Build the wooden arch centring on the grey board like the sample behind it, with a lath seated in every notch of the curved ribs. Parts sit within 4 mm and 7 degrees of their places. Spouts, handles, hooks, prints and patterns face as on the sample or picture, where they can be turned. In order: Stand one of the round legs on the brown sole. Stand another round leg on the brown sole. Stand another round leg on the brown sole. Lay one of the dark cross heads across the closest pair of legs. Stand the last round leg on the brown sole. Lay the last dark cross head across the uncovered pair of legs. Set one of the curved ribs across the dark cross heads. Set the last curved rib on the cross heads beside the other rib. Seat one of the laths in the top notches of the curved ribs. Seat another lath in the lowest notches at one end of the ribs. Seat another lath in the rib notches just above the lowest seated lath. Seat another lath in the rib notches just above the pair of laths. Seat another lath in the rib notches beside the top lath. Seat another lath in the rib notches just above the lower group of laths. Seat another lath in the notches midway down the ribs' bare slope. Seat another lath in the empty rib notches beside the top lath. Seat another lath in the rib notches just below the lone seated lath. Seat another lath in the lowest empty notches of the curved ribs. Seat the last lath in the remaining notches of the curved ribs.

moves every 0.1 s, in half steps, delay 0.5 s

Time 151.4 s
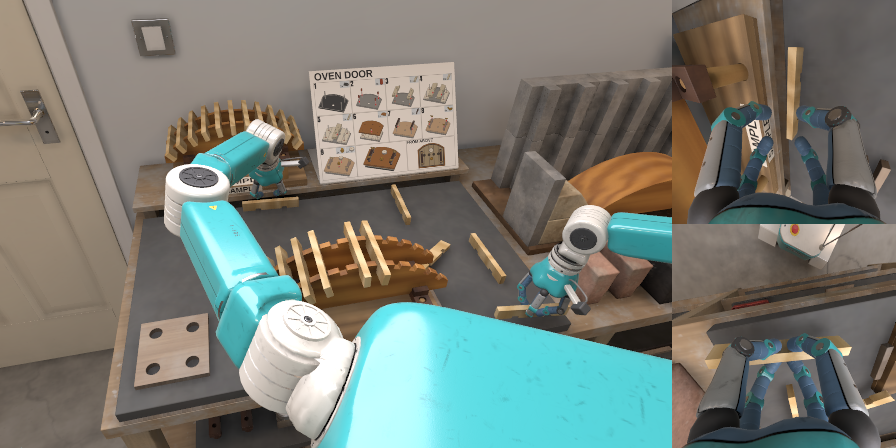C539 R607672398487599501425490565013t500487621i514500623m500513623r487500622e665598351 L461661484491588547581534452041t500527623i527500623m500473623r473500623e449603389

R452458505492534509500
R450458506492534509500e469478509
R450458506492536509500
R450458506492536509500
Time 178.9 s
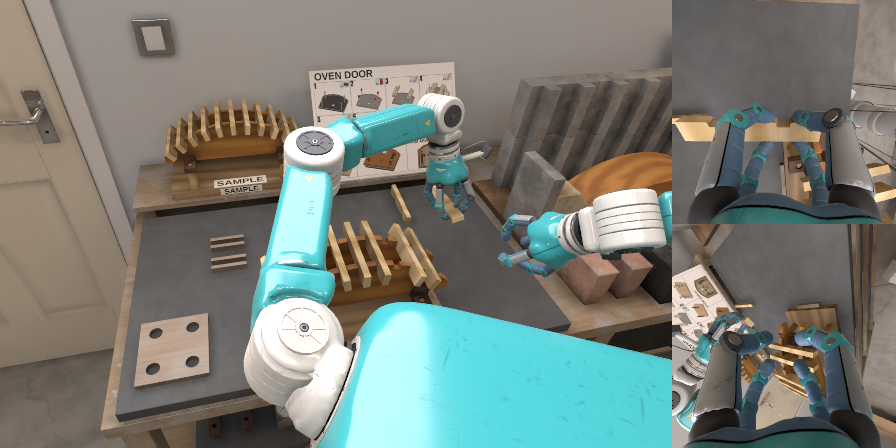C539 R581623388477577559419519444037t500475623i525500623m500525623r475500623e663571344 L566641438528595489581470449033t500522622i523500622m500476622r475500622e494593400

L507484494486468487500
L506484492484468488500
L506484490482468488500e479496498
L505482488482470488500e476494496
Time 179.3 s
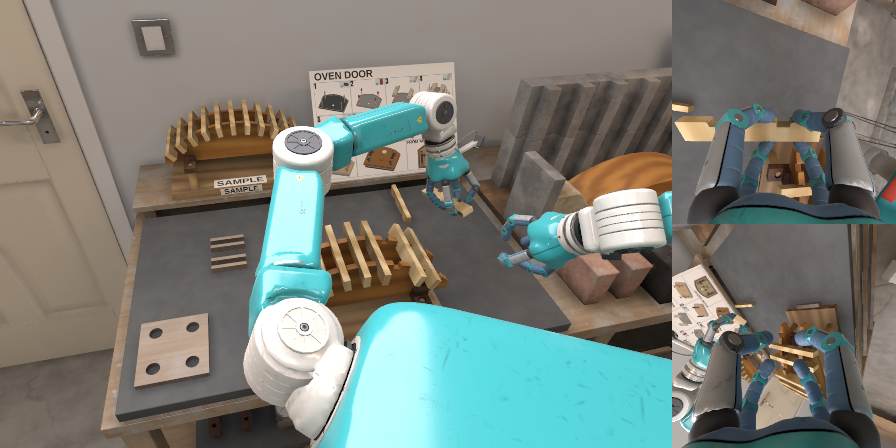C539 R581623388477577559419519444037t500475623i525500623m500525623r475500623e663571344 L568637438539591489588459474033t500522622i523500622m500476622r475500622e490593400

L503482489482470488500e476496496
L503486489480470487500
L503486489480470487500
L504484486480472487500
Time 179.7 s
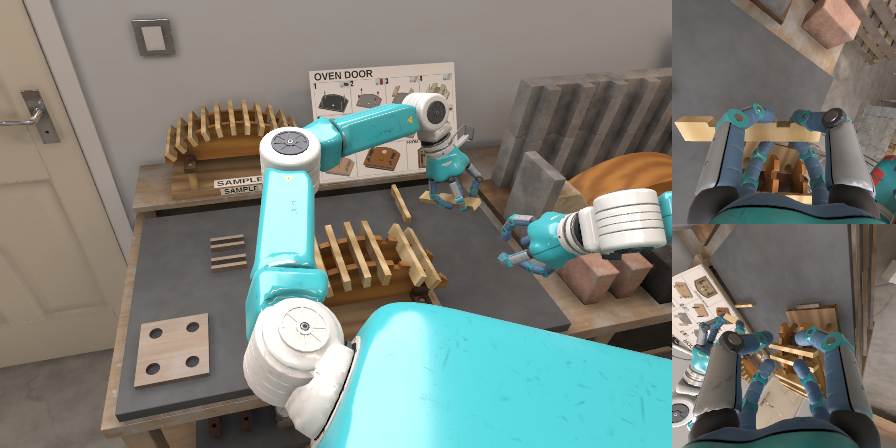C539 R581623388477577559419519444037t500475623i525500623m500525623r475500623e663571344 L570634437550586490586450501033t500522622i523500622m500476622r475500622e485593400

L502486485478472488500
L502488485478472488500
L502488485478474488500
L501488483475474486500
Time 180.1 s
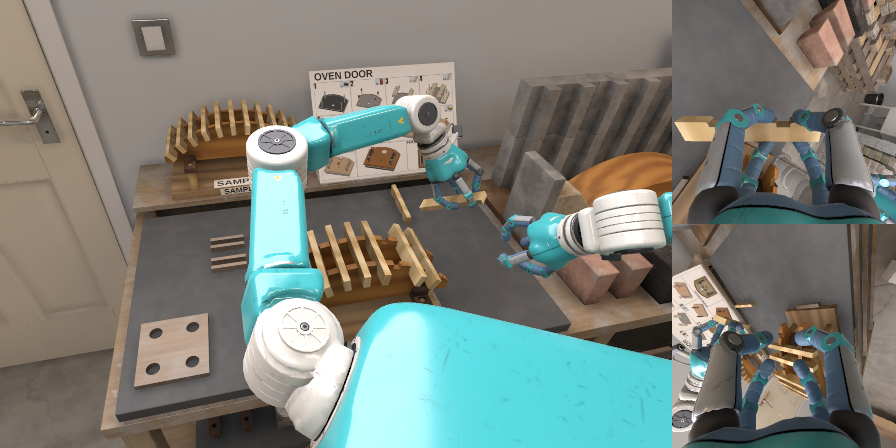C539 R581623388477577559419519444037t500475623i525500623m500525623r475500623e663571344 L571631435560580491578444528033t500522622i523500622m500476622r475500622e480592399

L501488483473474487500
L499488484473476487500
L501488483473476487500
L501488483473476487500
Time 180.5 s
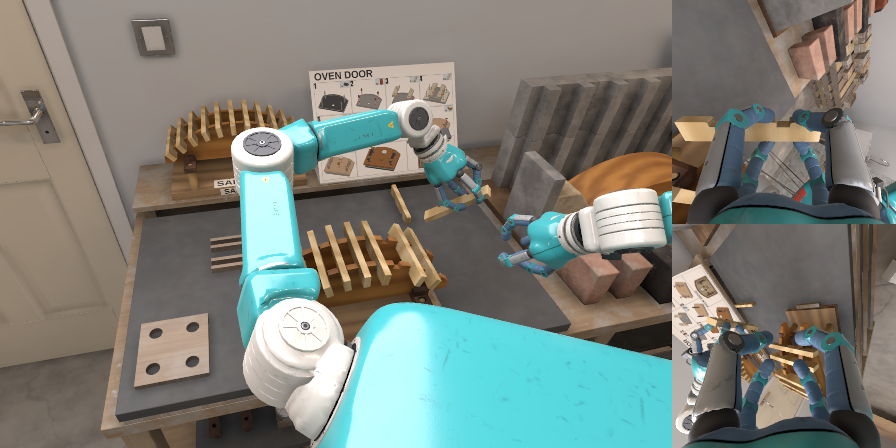C539 R581623388477577559419519444037t500475623i525500623m500525623r475500623e663571344 L572629433569572493564444553033t500522622i523500622m500476622r475500622e474593398

L501490483473478487500
L499492484471480487500t500472483m499540470
L501492481471480485500i461499470m499540470r540499470
L503492480471480485500i461499470m499540470r540499470
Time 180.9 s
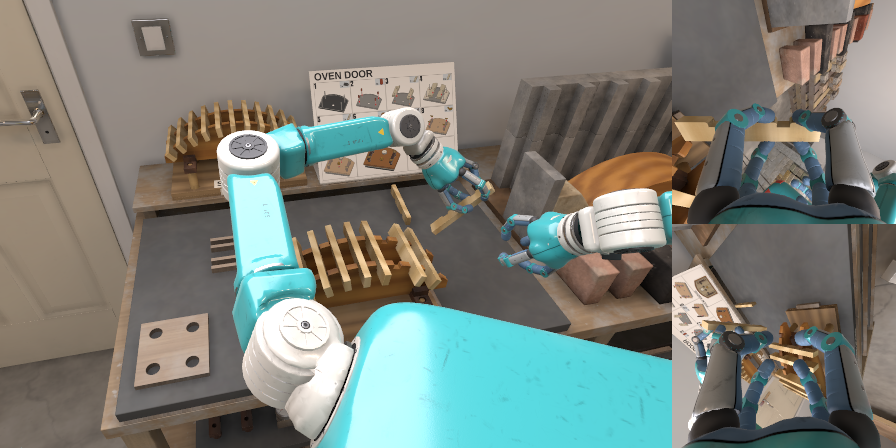C539 R581623388477577559419519444037t500475623i525500623m500525623r475500623e663571344 L573626430577563493547451573033t500522622i523500622m500476622r475500622e469593397

L503492482471482485500i461499470m499540470r540499470
L503494482469482486500i461499470m499540470r540499470
L503494482469482486500i461499470m499540470r540499470
L505496482469484486500i461499470m499540470r540499470
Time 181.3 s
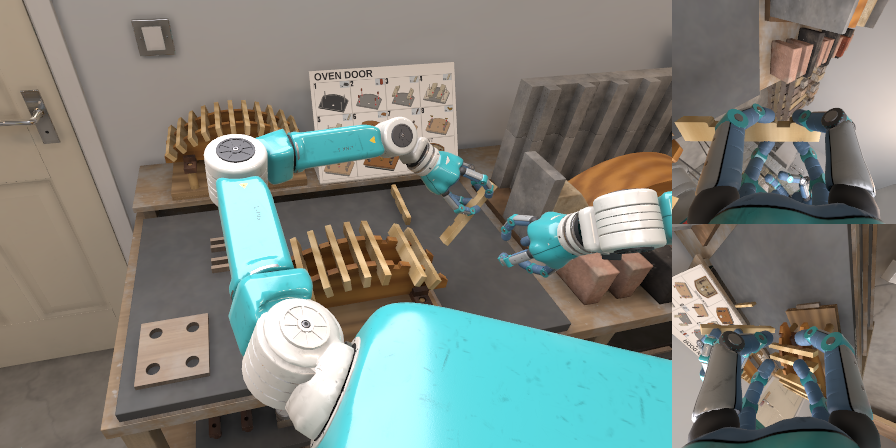C539 R581623388477577559419519444037t500475623i525500623m500525623r475500623e663571344 L573625427584554495529464589033t500522622i523500622m500476622r475500622e464594395

L508496483469486486500i461499470m499540470r540499470
L508496485471488487500i461499470m499540470r540499470
L511498487476490488500i461499470m499540470r540499470
L512500490481492491500i461499470m499540470r540499470
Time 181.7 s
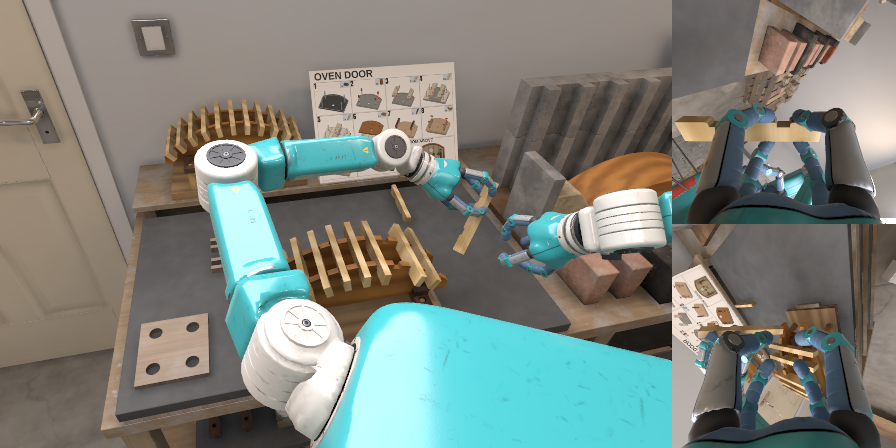C539 R581623388477577559419519444037t500475623i525500623m500525623r475500623e663571344 L574623423590543496512483598033t500522622i523500622m500476622r475500622e461596394

L510500493488496495500i461499470m499540470r540499470
L509500495493498498500i461499470m498540470r540499470
L505498496t500473483i461499470m498540470r540499470
Li461499470m498540470r540499470
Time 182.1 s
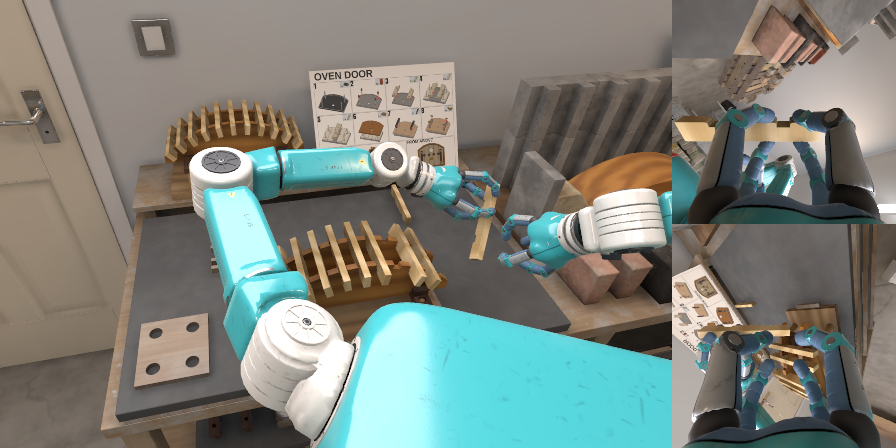C539 R581623388477577559419519444037t500475623i525500623m500525623r475500623e663571344 L576623420594533498501505600033t500522622i523500622m500476622r475500622e459599394

Li461499470m498540470r540499470
Li461499470m498540469r540499470
Li461499470m498540469r540499470
Li461499470m498540469r540499470
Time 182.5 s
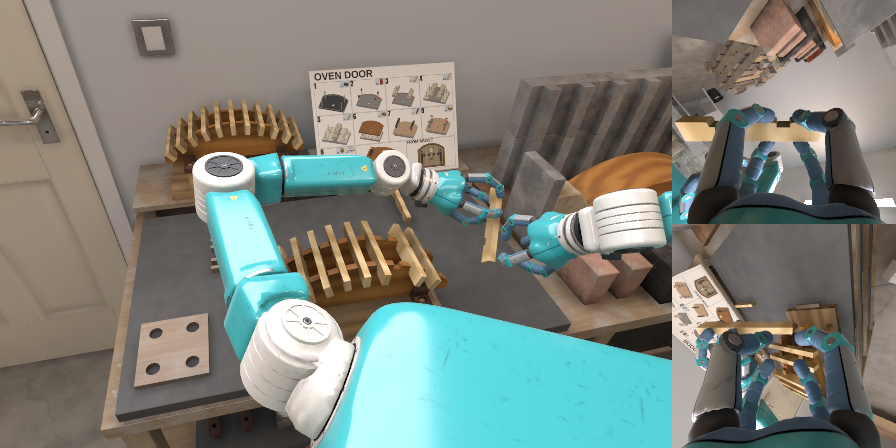C539 R581623388477577559419519444037t500475623i525500623m500525623r475500623e663571344 L578623419596528498497516599033t500522622i523500622m500476622r475500622e460601394

Li461499470m498540469r540499470
Li461499470m498540469r540499470
R500498500 Li461499470m498540469r540499470
R499502504 Li461499470m498540469r540499470
R496510509 Li461499470m498540469r540499470
R490526522499498502500 Li461499470m498540469r540499470
R487540533499496502500 Li461499470m498540469r540499470
R488540532 Li461499470m498540469r540499470
R488530524t500504500i496500500m500497500r504500500 Li461499470m498540469r540499470
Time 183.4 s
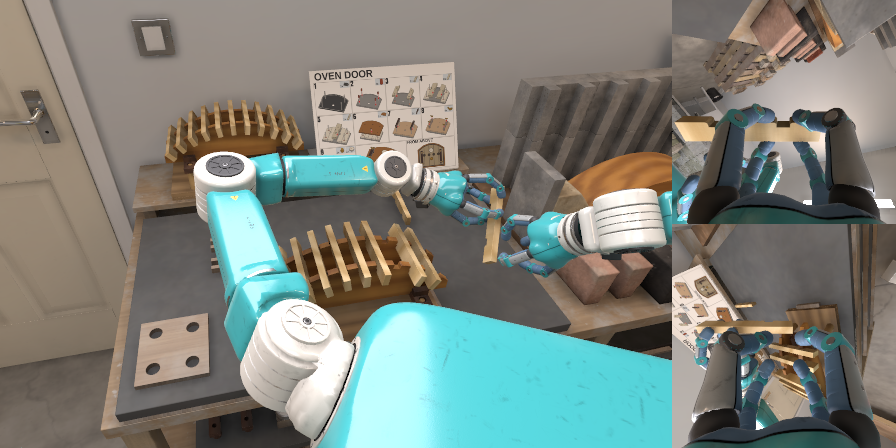C539 R581623388477577559419519444037t500475623i525500623m500525623r475500623e663571344 L578623419596528498497516599033t500522622i523500622m500476622r475500622e460601394

R491518513i495500500m500496500 Li461499470m498540469r540499470
R496510507t500505500i495500500m500496500r505500500 Li461499470m498540469r540499470
R499504502t500505500i495500500m500496500r505500500 Li461499470m498540469r540499469
Rt500505500i495500500m500496500r505500500 Li461499470m498540469r540499470
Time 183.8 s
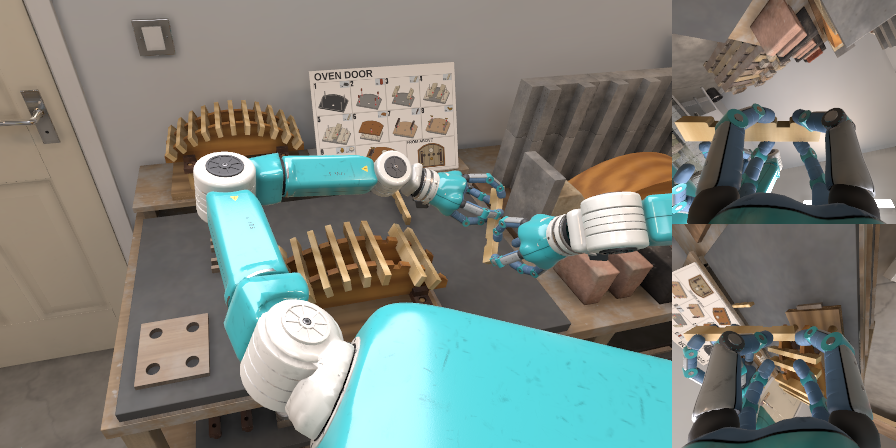C539 R580627392476577559419518444037t500475623i525500623m500525623r475500623e662575347 L578623419596528498497516599033t500522622i523500622m500476622r475500622e460601394

Rt500505500i495500500m500496500r505500500 Li461499470m498540469r540499470
Rt500505500i495500500m500496500r505500500 Li461499470m498540469r540499470
Rt500499500i494500500m500496500r505500500 Li461499470m498540469r540499470
Ri499500499m500498500r500500499 Li461499470m498540469r540499470
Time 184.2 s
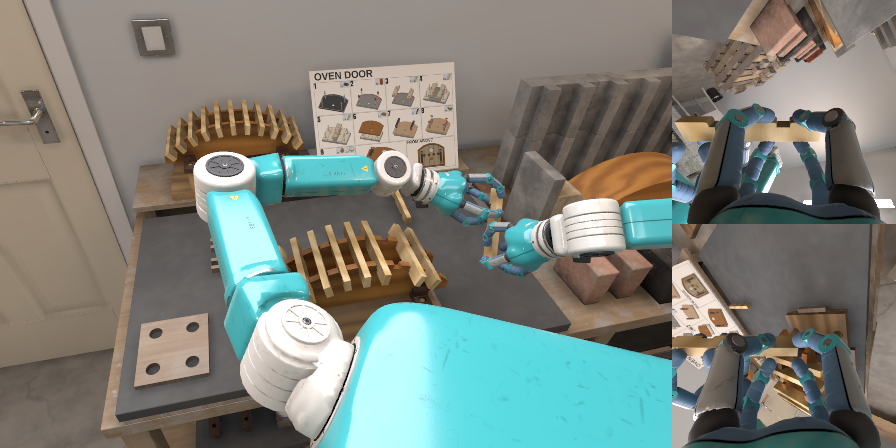C539 R578634397476577558420518443029t500479623i521500623m500522623r479500623e660579350 L578623419596528498497516599033t500522622i523500622m500476622r475500622e460601394

Rt500513493i482500490m500483491r518500490 Li461499470m498540469r540499470
Rt500525485i468500475m500469477r532500476 Li461499470m498540469r540499470
Rt500530477i460500462m500462464r540500463 Li461499470m498540469r540499470
Rt500528479i461500464m500463466r539500465 Li461499470m498540469r540499470
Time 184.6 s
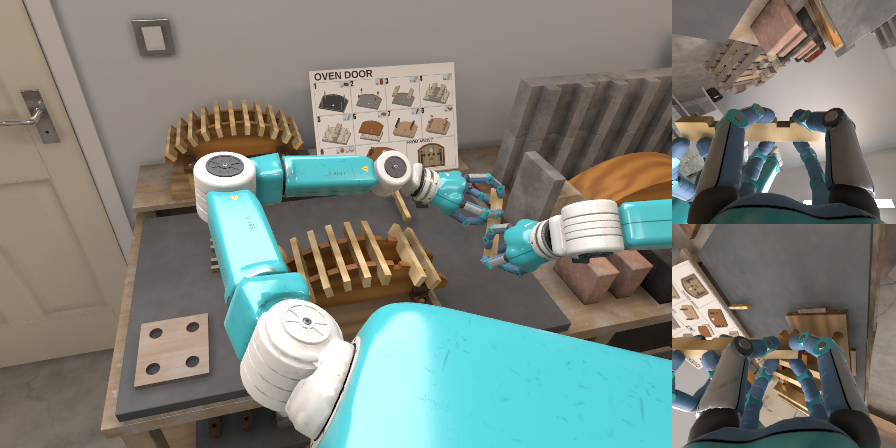C539 R578634397476577559420518443020t500484624i516500624m500517623r483500624e660579350 L578623419596529498497516599033t500522622i523500622m500476622r475500622e460601394

Li461499470m498540469r540499470
Rr538500465 Li461499470m498540469r540499470
Lt500479489i468499480m498533479r533499480
Lt500492497i488500495m499513495r513500495
Lt500501500i501500500m500499500r499500500
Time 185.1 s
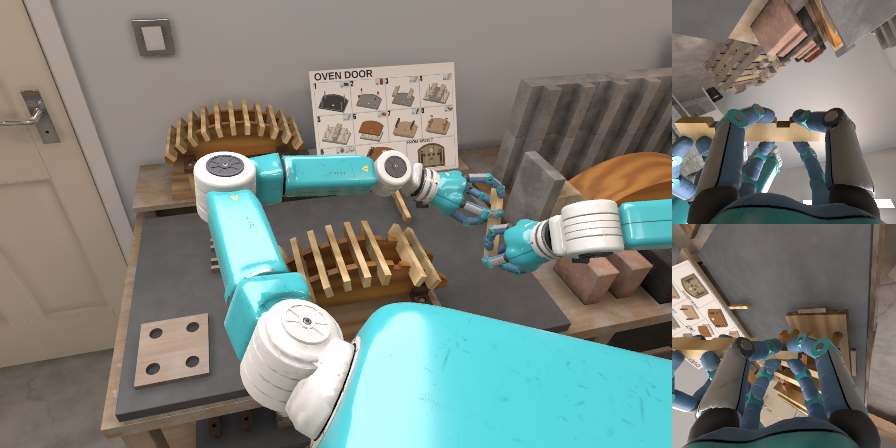C539 R578634397475577558420518443014t500487622i513500622m500514622r486500622e659579350 L578623419596528498497516599033t500522622i523500622m500475622r476500622e460601394

Lt500502500i502500500m500498500r498500500
Lt500502500i503500500m500497500r497500500
Lt500503500i504500500m500497500r497500500
Lt500509500i510500500m500492500r492500500
Lt500511500m500491500r492500500
Lt500507500i506500500m500494500r496500500
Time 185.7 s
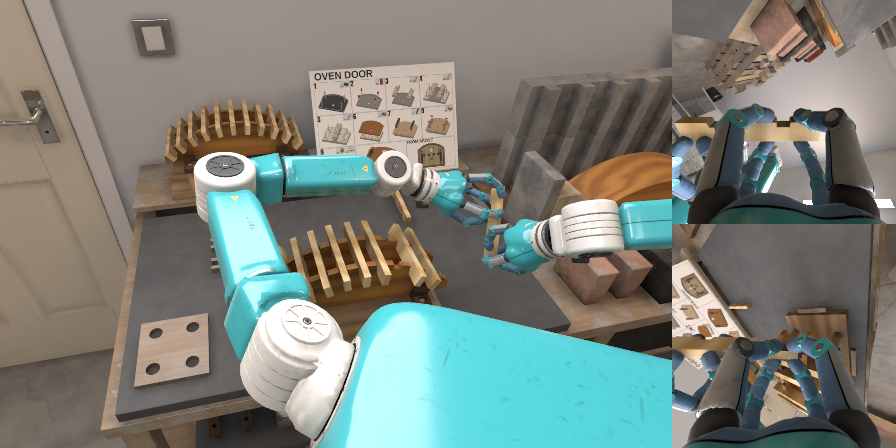C539 R578634397475577558420518443014t500487622i513500622m500514622r486500622e660579350 L578623419596528498497516599036t500523623i524500622m500474622r474500623e460601394

Lt500502500m500499500
hold
L498496499
L493496498
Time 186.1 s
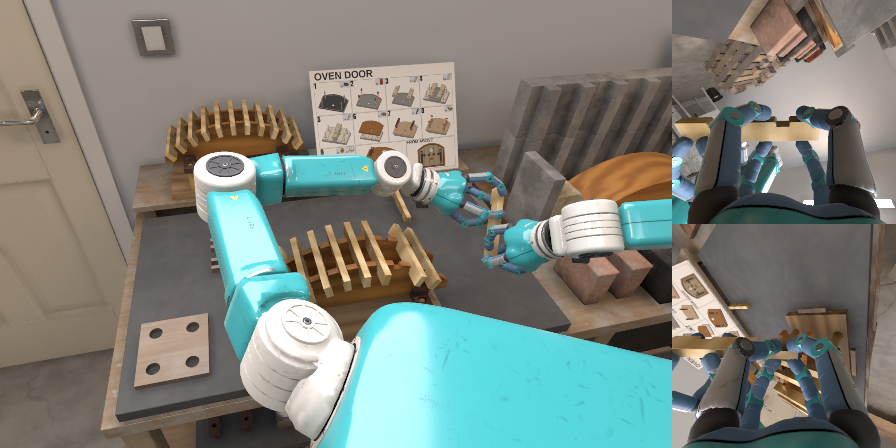C539 R578634397475577558420518443014t500488622i513500622m500515622r486500622e660579350 L578623419596528498497516599046t500528623i529500623m500470623r470500623e460601394

Ri462501465m500463467r538501465 L483492499
Ri462501465r538501465 L471488500
Ri462501464r538501465 L456484500
Ri462501464r538501465 L446482499
Ri462501465r538501465 L445482497
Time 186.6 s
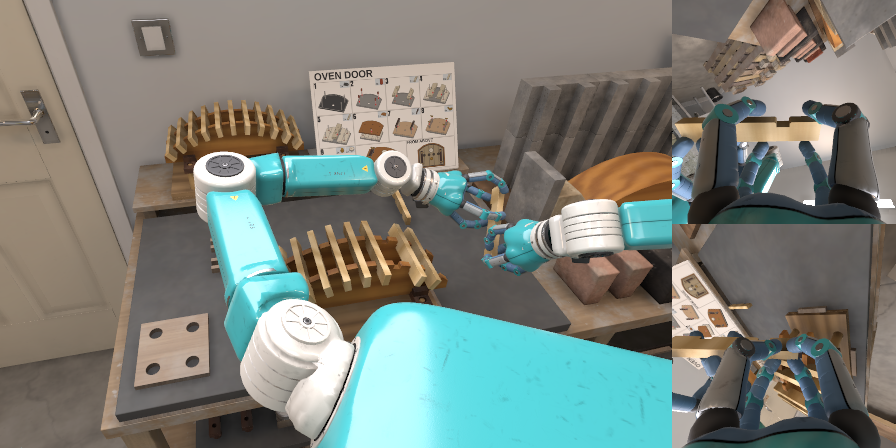C539 R578634397475577558420518443014t500488622i513500622m500515622r486500622e660579350 L578623419596528498497516599057t500535623i535500623m500465623r465500623e460601394

Ri462502465r538502465 L452484499
Ri462502465r538502465 L468488499
Ri462502465r538502465 L483492499
Ri462502465r538502465
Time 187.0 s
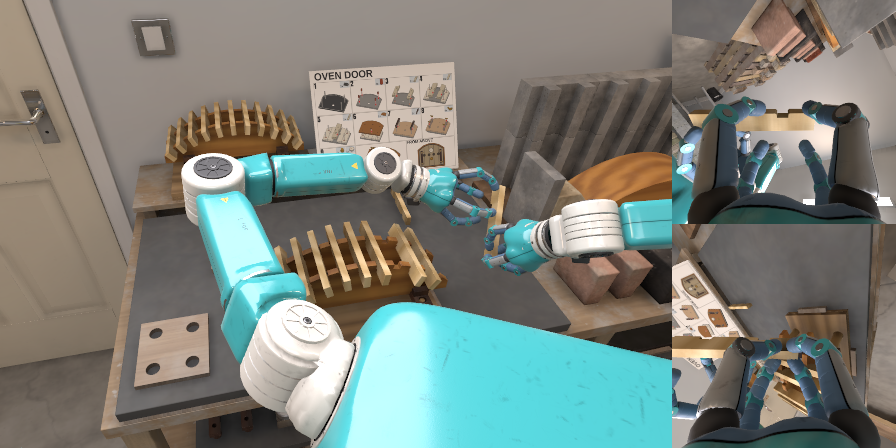C539 R578634397475577558420518443014t500488622i513500622m500515622r486500622e660579350 L572622419596528499497516599057t500535623i535500623m500465623r465500623e455601392

Ri462502465r538502465
Ri462502465r538502465
Ri462502465r538502465
Ri462502465r538502465
